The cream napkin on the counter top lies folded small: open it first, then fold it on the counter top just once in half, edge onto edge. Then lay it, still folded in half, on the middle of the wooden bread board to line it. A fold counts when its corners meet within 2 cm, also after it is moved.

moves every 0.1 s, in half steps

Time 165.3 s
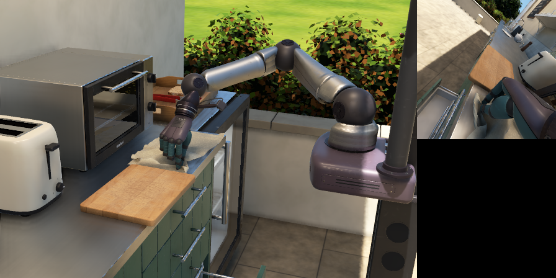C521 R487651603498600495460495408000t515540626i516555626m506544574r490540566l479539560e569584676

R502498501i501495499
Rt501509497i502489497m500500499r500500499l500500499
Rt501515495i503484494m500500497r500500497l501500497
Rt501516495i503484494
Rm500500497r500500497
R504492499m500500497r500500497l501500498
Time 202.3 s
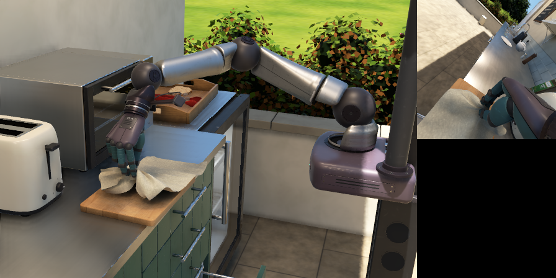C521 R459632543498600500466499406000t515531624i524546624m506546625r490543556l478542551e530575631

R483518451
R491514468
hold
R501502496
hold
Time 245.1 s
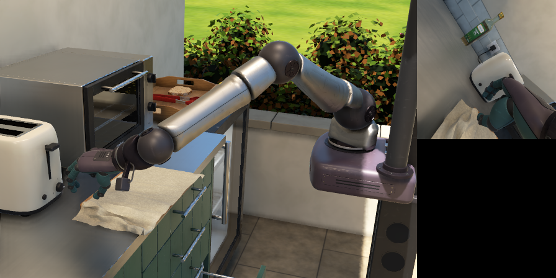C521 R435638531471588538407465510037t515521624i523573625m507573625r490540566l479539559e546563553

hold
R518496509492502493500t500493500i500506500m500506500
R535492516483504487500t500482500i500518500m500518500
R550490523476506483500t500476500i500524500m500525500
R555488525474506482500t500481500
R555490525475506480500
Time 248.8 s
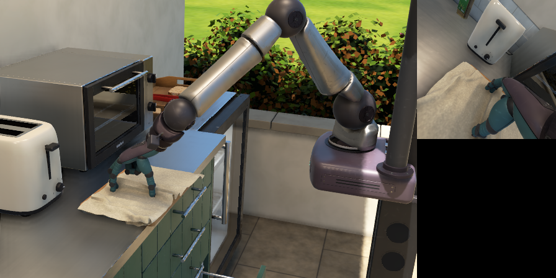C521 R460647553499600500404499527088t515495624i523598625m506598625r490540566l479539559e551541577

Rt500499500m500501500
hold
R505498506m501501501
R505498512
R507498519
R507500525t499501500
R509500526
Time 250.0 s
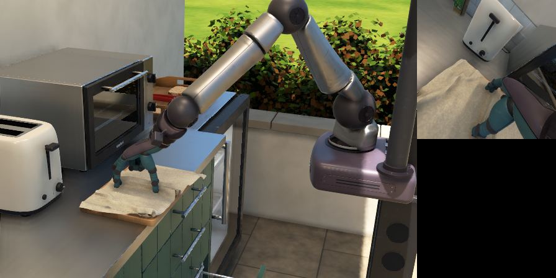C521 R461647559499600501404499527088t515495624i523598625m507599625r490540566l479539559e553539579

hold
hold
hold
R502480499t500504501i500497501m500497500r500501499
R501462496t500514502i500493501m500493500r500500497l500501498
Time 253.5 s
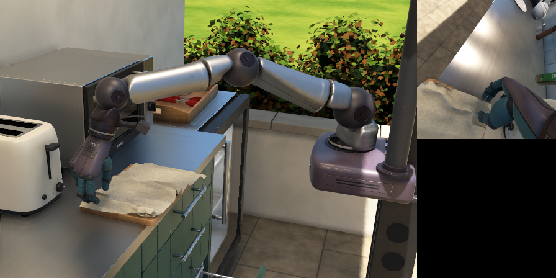C521 R442641532504594535454533418029t515525624i523569625m506569626r490540566l478539560e526575585

R495538490507478498500
R497530495504484499500
R501516498
hold
R504498501500500500500
hold
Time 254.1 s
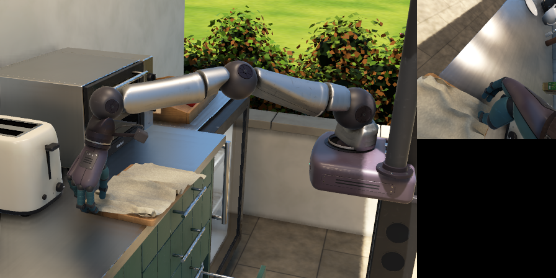C521 R441645531502593537461535415029t515525624i523569625m506569626r490540566l478539560e525582581

hold
R503500503
R503510505496500501500
R503518509491500502500
R503520509
R505516506
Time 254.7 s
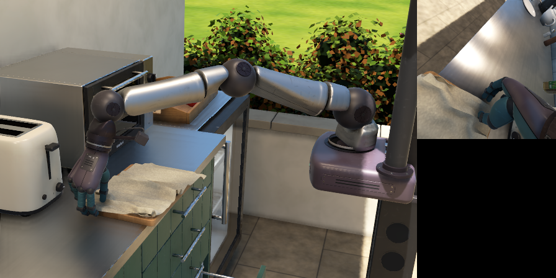C521 R441648532501594534461532414029t515525624i523569625m506569626r490540566l478539560e524581584

hold
hold
R504500501
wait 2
R502498501t500506500i500495500m500494500
R502498499i500491500
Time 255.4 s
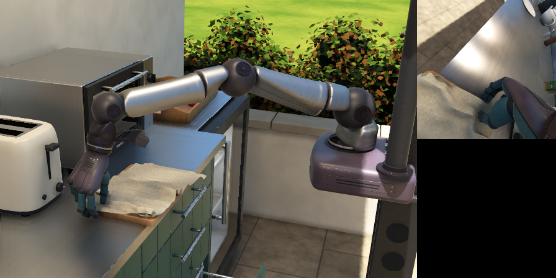C521 R441649532501594534461532414028t515525625i523568625m506568626r490540566l478539560e524581585

R501496496i500496500m500494500
R502498494t500506500i500495500m500495500
R500498494t500506500
R500496494t501512497i499494499m500494498r500501499l501501499
Rt503524491i498488496m499489495r500500497l501500497
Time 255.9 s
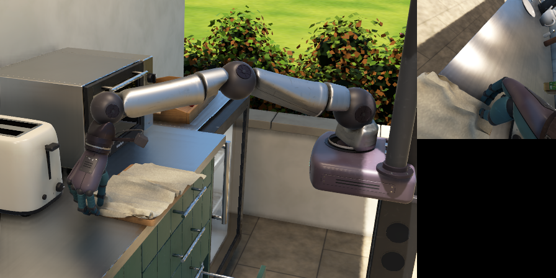C521 R441648531501594534461532414009t514534624i523558625m506558625r490540566l479539560e524582583

R501496496t501503499i501500500m500501500r500501500l501500500
R501498496i501503501m500504501r500500501
R501498496t500492503i501506502m501506503l500500501
Rt500493502i500502501m500502501
R502496501
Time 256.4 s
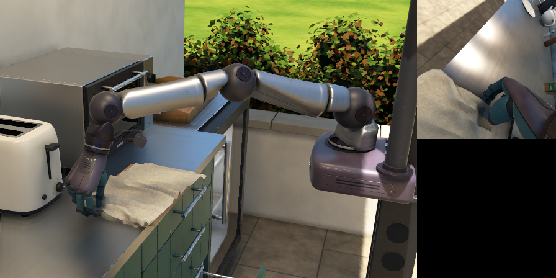C521 R440648530501594534461532413011t515534624i524560625m506560626r490540566l479539560e524583581

Rt500497501
Rt500501500
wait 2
R502498499t500505500i500496500m500496500
R502496499t500506500i500494500m500495500
Rt500506500i500494500m500495500
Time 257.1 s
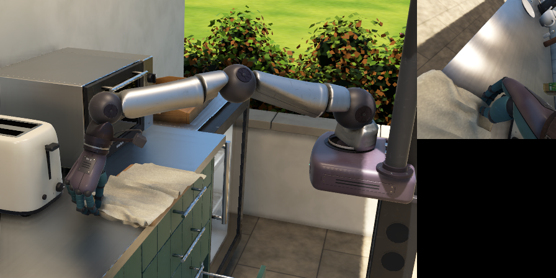C521 R440648529501594534461532413004t515537625i524556626m506556626r490540566l479539559e524584581

R502496499t500506500i500494500m500494500
R502496499t500506500i500494500m500494500
Rt500507500i500493499m500494500
R502498499t500507499m500494499
Rm500497498
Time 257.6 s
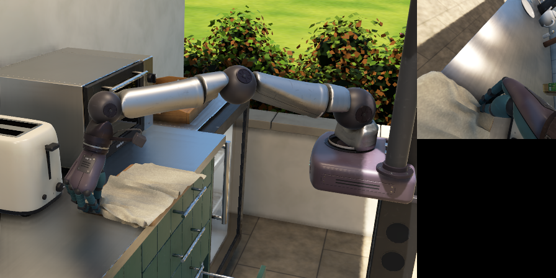C521 R440648529501594534461532414000t515540626i525550625m506551627r490540566l479539559e524584580

Rt501513496i498494498m500493497r500500498l500500499
Rt502518494i497492497m499491495r500500497l501500497
hold
Rt502518494m498490495r500500497
Rr500500497l501500497
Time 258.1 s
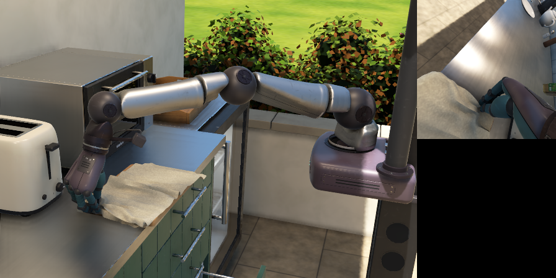C521 R440648529501594534461532414000t514540626i524549625m506551627r490540563l479539557e524585579

hold
R504494501495500503500t502518494r500500497
R502482501486500504500r500501497l500500498
R501472498475500507500l500500498
R499470498466500509500r500501497l500501498
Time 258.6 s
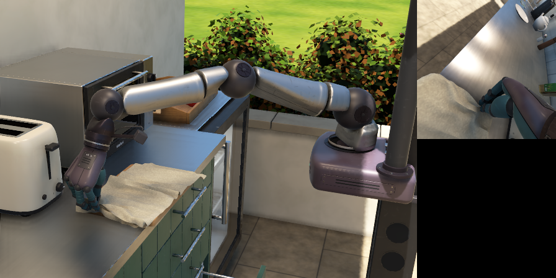C521 R440646528500596529461526412000t514540626i524549625m505550626r490540559l479539553e524582584

R499476496460498509500
R499488496455496510500r500501498l500501499
R500494494453496511500l500501499e491512593
R500500494451496511500r499501499
R498500493451496511500r499501499l500501499
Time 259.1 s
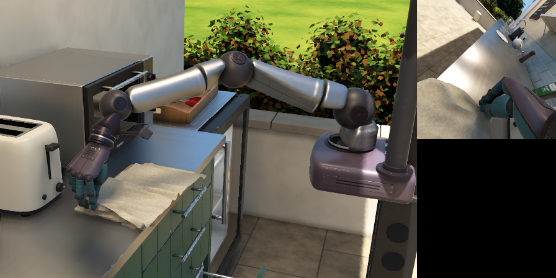C521 R439644525492600496462493408000t514540626i524549625m505550626r490542556l478541551e523580601

R497500495450496513500r499502499
R497502495450496513500l500501500
R497502495449496512500
R497502495455498510500
R499500498469498506500
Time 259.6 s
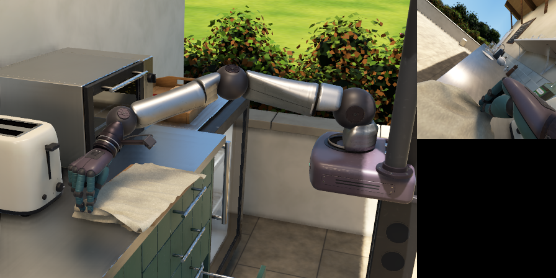C521 R437644522485592463466460415000t514540626i524549625m505550626r489543556l478542551e522592617

hold
R502498501
hold
hold
R504498501502500501500
R503500505514500496500
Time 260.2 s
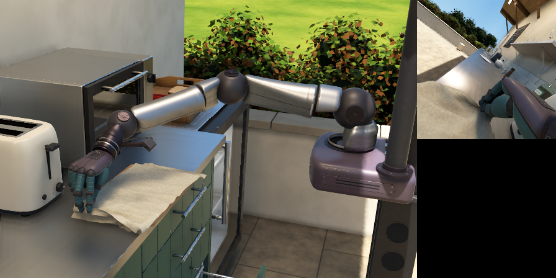C521 R437644522484590459467457416000t514540626i524549625m505550626r489543556l478542551e522596619

R502502507528498490500
R501502511540498485500
R500502513544498484500
R500502513544498486500
R500504513539498487500
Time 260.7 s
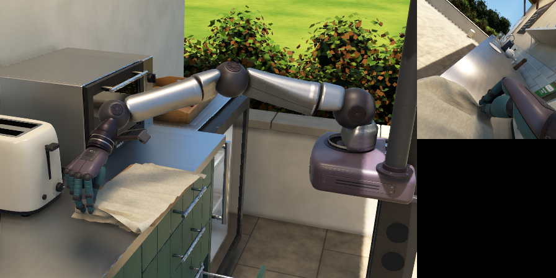C521 R437646525493598482465481408000t514541626i524549625m505550626r489543556l478542551e521588607

R502508509533498489500
R502510507526500491500
R503508505518500495500
hold
R503500503504500499500
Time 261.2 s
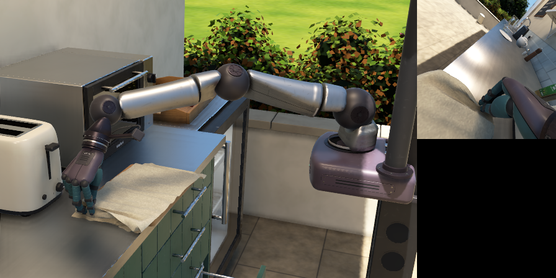C521 R437648527500600499465499406000t514541626i524549625m505550627r489543556l478542551e521587596

hold
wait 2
R502498499t502515495i498495498m501494496r500500501
R501498496t501503498i500507501m501503498l500500502
R500498492t501490499i500514501m501514499r500499505l501497505
R500496492t500485499i500516500m500516499r500498505l501497507
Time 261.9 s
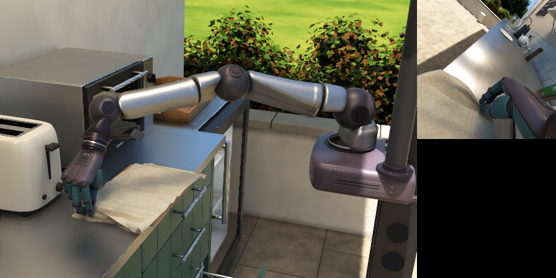C521 R437648526500600500465500406000t515541625i524554626m506555625r490543558l478541553e521588595

R500496492t500483499i499514500m500515500l501498506
R500496492t500490499i499508499m500507500r500500502
R500498494t500496500m500502500r500500502
R500498494l500500501
Rr500500502
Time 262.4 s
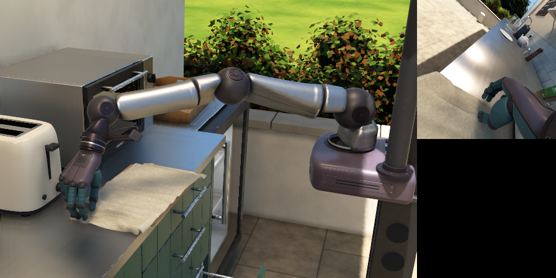C521 R436648524500600500465500406028t515525624i523568625m506568625r490541563l478539559e521589592

Rt500501500r500500502
R504498499
hold
Rr500499501
hold
R503488503
R503470503
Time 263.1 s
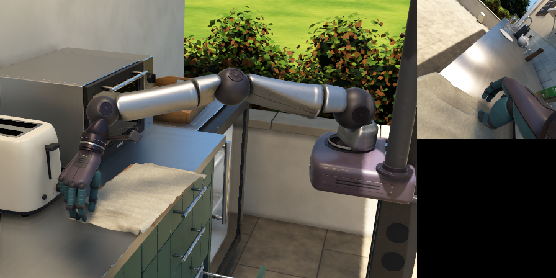C521 R436648524500600500465500406027t515526624i523568625m506568625r490541566l478539559e521589591

R504454501500502500500
R507446496500504500500
R513450485500512500500
R519458470500524500500
R525464457500536500500
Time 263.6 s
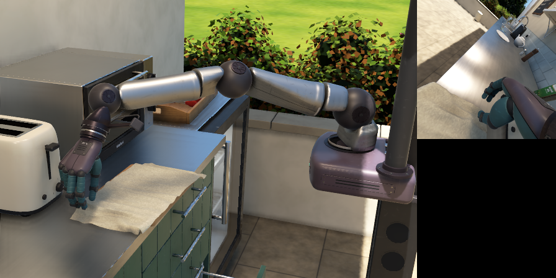C521 R437639522500600500460500408027t515526624i523568625m506568625r490541566l478539559e523583592

R530468448500542500500
R531470444500544500500
R532472443499544502500
R529472444499544502500e526448460
R532472443499544502500
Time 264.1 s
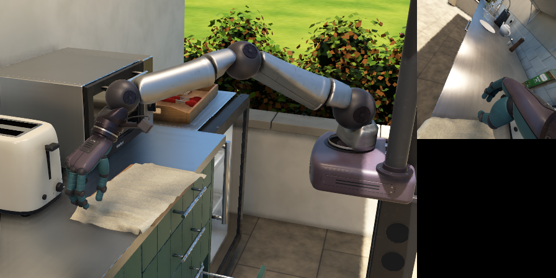C521 R443633511500600500435500424027t515526624i523568625m506568625r490541566l478539559e528569588

R526474454500536500500
R517482470500524500500
R508490488
hold
hold
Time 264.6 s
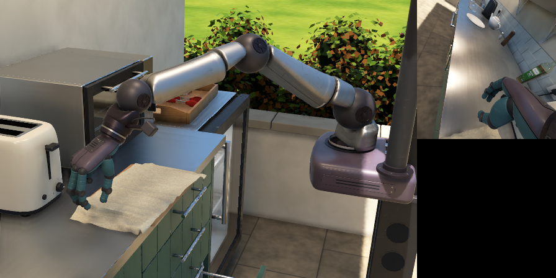C521 R446631504500600500423500436027t515526624i523568625m506568625r490541566l478539559e531564582

hold
R505506533498486499500
R504514564498470501500
R503520595498460501500
R504522601498456501500
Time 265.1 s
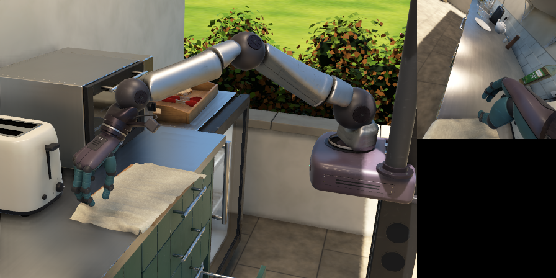C521 R446633514500600499433499425027t515526624i523568625m506568625r490541566l478539559e530565591

R506524602498454501500
R506524600498454501500
R505526597498456501500
R505526589498460501500
R504530570498470499500
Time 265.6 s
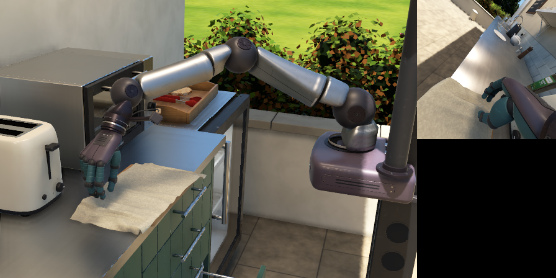C521 R446639533499600498459498409027t515526624i523568625m506568625r490541566l478539559e527571610

R504536551
R504538535
R503540524
R503532518
R503522511
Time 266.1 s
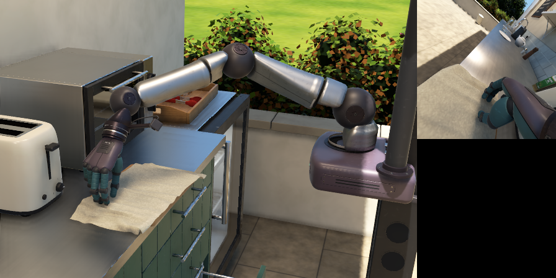C521 R447646539500600497463497407027t515526624i523568625m506568625r490541566l478539559e526577616

R506512514
R511504520
R513502527
R516500532e507498531
R516500532t500497501
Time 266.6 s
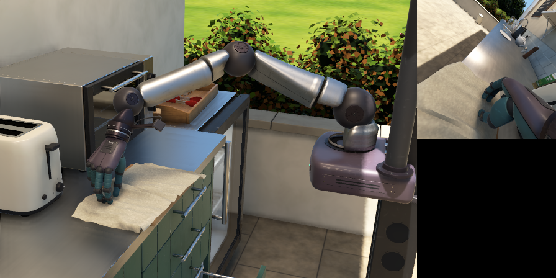C521 R448647543500600498463498407025t515528624i523568625m506568625r490541566l478539559e527576619

R516500532t500496501
R516500532
R516502532t500496501
R516502532
R516502532t500496500
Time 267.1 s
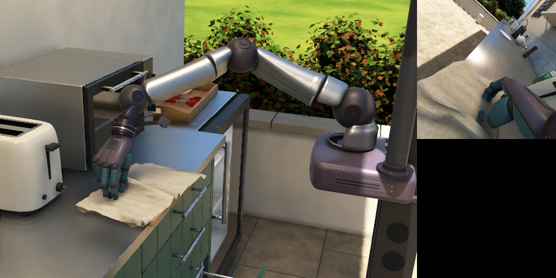C521 R451647549499600498463498407026t515527624i523568625m506568625r490541566l478539559e529575625

R515502534t500495500
R514502531
R512500524
Rt500501500m500499500
Rt501507499i500497500m500496499r500500498l501500499
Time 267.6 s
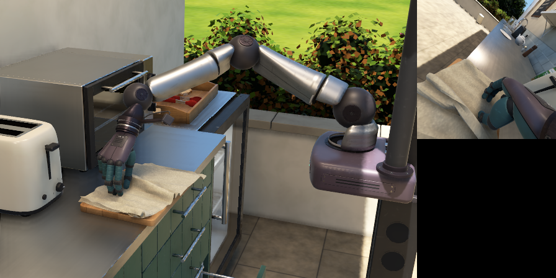C521 R453647554500600498463498407027t515526624i523568625m506568625r490541566l478539559e531573630

Rt501513497i500494499m500494498r500500497l501501497
Rt501513497m500494498
Rt500507499r500500497
Rt500501500m500499500r500500497l501500498
R502498501t499488503i500505501m500506502r500500502l500500502
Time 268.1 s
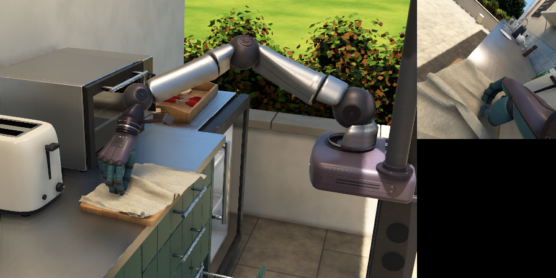C521 R453647554500600498463498407010t516537622i523563624m506562623r490541561l479540556e531573630

Rr500500502l500500502
Rl500500503
Rt499493501r500500502
Rt500494501r500500502
Rl500499501
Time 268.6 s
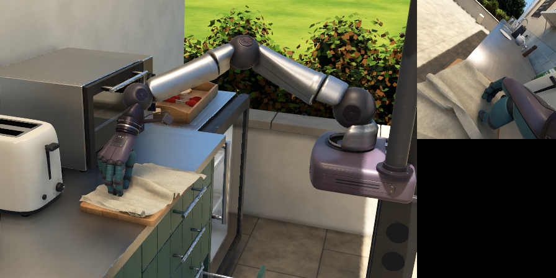C521 R453647554500600498463498407026t515527624i523567625m506568625r490540565l479540559e531573630

Rt500495501r500500501
hold
R503494503t500496501
R503482503
R497472497499502502500
R483468487501506502500t500501500
R466474473503510503500t500503499
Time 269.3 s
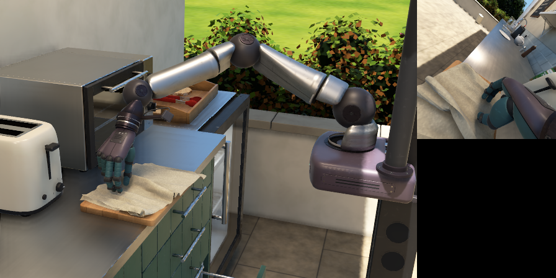C521 R452644553499600498462497407030t515523625i523567625m506568625r490540566l478539559e531572629

R451484463505516506500
R442492456505518506500
R440496455505518506500
R447502461505514506500
R459510469503510503500
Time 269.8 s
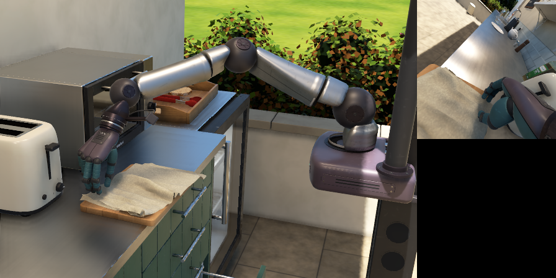C521 R440642545497600501452499412027t515526624i523568625m506568625r490540566l478539559e527573615

R473514479
R484510489
hold
hold
hold
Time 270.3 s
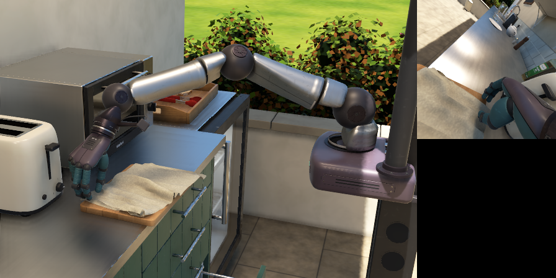C521 R436644542496600502450500413027t515526624i523568625m506568625r490540566l478539559e525577610

R504502501
R504508501
R504514501
R502514501
R502510501
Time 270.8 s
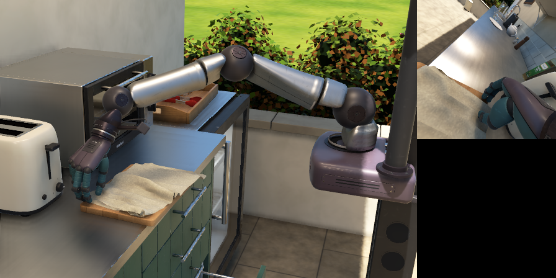C521 R436646542496600502450500413027t515526624i523568625m506568625r490540566l478539559e524577611

hold
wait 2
Rt500504500i500496500m500495500
R502500499
R501500498i500496500m500495500
Rt500503500i500497500
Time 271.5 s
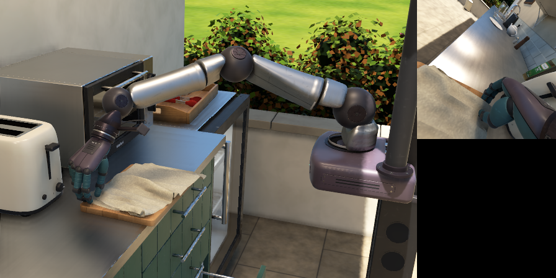C521 R436647542496600502450500413020t515529624i523564625m506563625r490540566l478539559e524578610

Rt500503499m500498499
Rt501515496i499493498m499493497r500500498l501501498
Rt503525491i498488496m499488495r500500497
Rt503523491i499488495m499489495l501501497
Rt501512496i499493498m500493498r500500497
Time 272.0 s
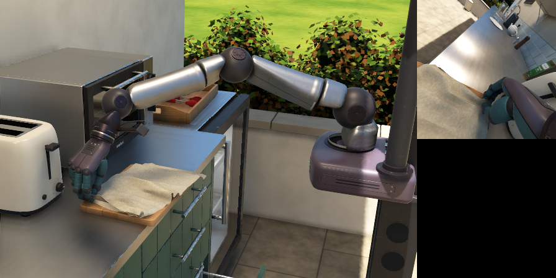C521 R436647542496600502450500413000t516544620i522556623m506554622r490540564l479540558e524578610

Rt500504499i500496499m500498500r500500497l500500498
R502496501t500500501i500497500m500500501l500500498
Rt500498501i500498500m500500501r500500497l500500498
Ri500497500l500501498
Rt499500500m500499500r500501497l500501498
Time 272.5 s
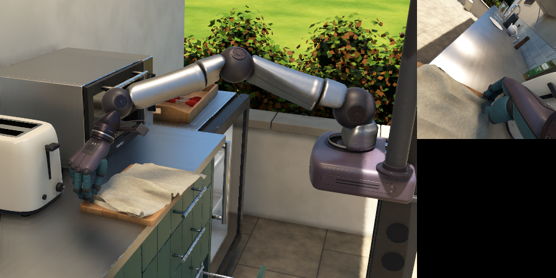C521 R436647542496600502450500413000t516543621i523556625m506553623r490541559l478541553e524578610

Ri499497499m500498500l500501498
Rr500501498l500501498
Rt500502500r500501498l500501498
Ri500497499
Rr500501499
Rm500498499r499501499
Rt500503499
hold
Rr500501500
R502492499
R502486499
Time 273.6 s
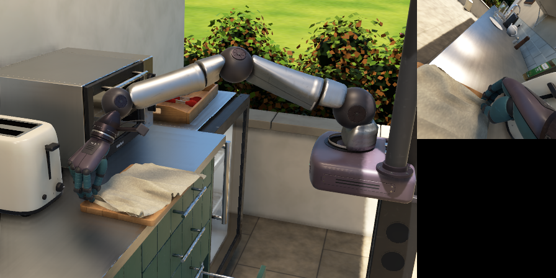C521 R436647542496600502450500413000t516543622i523555624m506553624r490543556l478542551e524578610

R501480496
R501478496
R501482496
hold
hold
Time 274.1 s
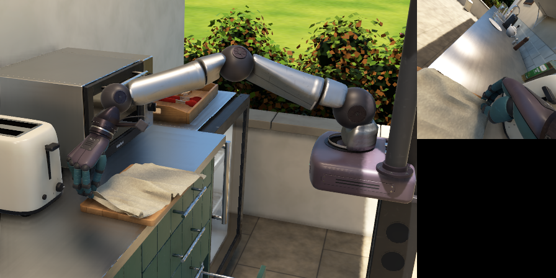C521 R436644541496600502450500413000t516543622i523555624m506553624r490543556l478542551e524577609

hold
R501496490499496502500
R500494479499492502500
R498492470499488502500
R497494468500486500500
